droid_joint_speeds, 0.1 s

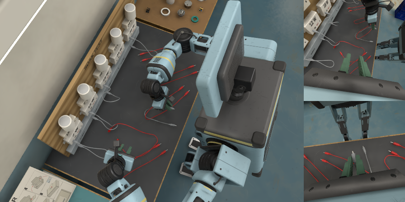R joints 92 12 -84 99 102 -99 -96, 309 6 133, -49 -4 -87, -10 100 0, 11. L joints 133 83 -105 116 127 -72 -56, 399 311 291, 7 -63 -77, -100 -9 -2, 24. Torso joints 459. Base. Camera 219 489 1446, 13 -34 -93, -92 -39 1

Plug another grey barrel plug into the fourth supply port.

[0.29, 0.32, 0.39, 0.22, 0.37, 0.20, 1.07, 1.00, 0.02, 0.00, 0.01, 0.00, 0.00, -0.01, 0.01, 0.78, -0.005, 0.000, 0.000, 0.00]
